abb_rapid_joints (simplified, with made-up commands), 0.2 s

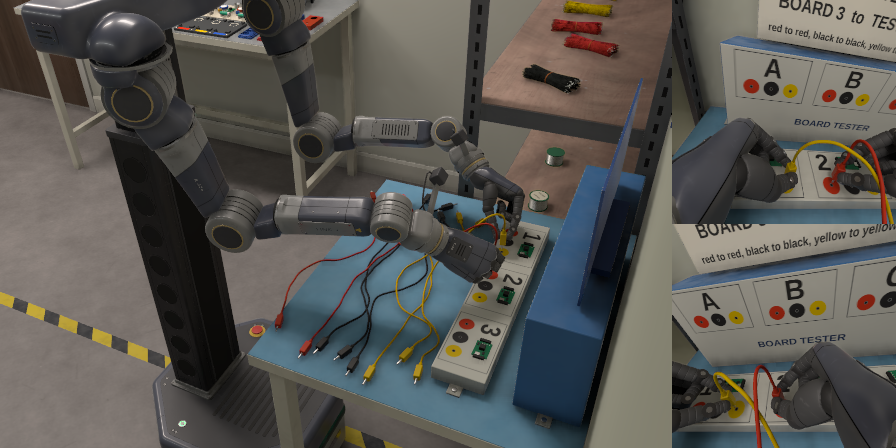R joints -28 27 17 71 12 -43 35, 626 31 72, 19 68 -71, 97 -26 1, 1, tips 15 36 124, 16 58 126, 7 45 63, -10 43 56, -22 42 51. L joints -1 20 7 76 37 -48 9, 622 118 71, 24 -69 -68, -96 -26 -7, 0, tips 16 -37 125, 16 -58 126, 7 -45 63, -10 -43 56, -22 -42 51. Torso joints 612. Base. Camera 850 -964 896, -39 70 -59, 89 45 -5
T_ROB_R: MoveAbsJ [-27.7,26.8,16.8,70.5,12.4,-43.1,34.5], v10, fine, tool0;
T_ROB_R: g_MoveTo 0.5;
T_ROB_R: Set_thumb [15.2,35.9,124.1];
T_ROB_R: Set_index [15.8,57.8,125.9];
T_ROB_R: Set_middle [6.7,45.1,62.8];
T_ROB_R: Set_ring [-10.0,43.0,55.9];
T_ROB_R: Set_little [-21.9,41.7,50.7];
T_ROB_L: MoveAbsJ [-0.7,20.3,7.5,75.9,37.4,-48.4,9.3], v10, fine, tool0;
T_ROB_L: g_MoveTo 0.2;
T_ROB_L: Set_thumb [16.4,-36.5,124.9];
T_ROB_L: Set_index [16.1,-58.4,126.2];
T_ROB_L: Set_middle [6.7,-45.1,63.0];
T_ROB_L: Set_ring [-10.0,-43.1,55.8];
T_ROB_L: Set_little [-21.7,-41.5,51.1];
Set_torso [612.1];
Set_base [0.0,0.0,0.0];

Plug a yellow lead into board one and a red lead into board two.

T_ROB_R: MoveAbsJ [-27.7,25.1,16.6,70.8,14.0,-40.0,33.0], v40, fine, tool0;
T_ROB_R: g_MoveTo 0.0;
T_ROB_R: Set_thumb [16.4,45.0,121.3];
T_ROB_R: Set_index [17.4,47.8,122.6];
T_ROB_R: Set_middle [6.6,45.2,62.7];
T_ROB_R: Set_ring [-10.4,42.6,55.9];
T_ROB_R: Set_little [-21.3,40.9,51.2];
T_ROB_L: MoveAbsJ [-0.5,20.6,7.6,74.5,38.2,-48.2,8.6], v40, fine, tool0;
T_ROB_L: g_MoveTo 0.0;
T_ROB_L: Set_thumb [18.1,-46.7,121.8];
T_ROB_L: Set_index [17.6,-48.1,123.0];
T_ROB_L: Set_ring [-10.4,-42.8,55.8];
T_ROB_L: Set_little [-21.0,-40.7,51.8];
Set_base [-0.2,0.1,0.0];
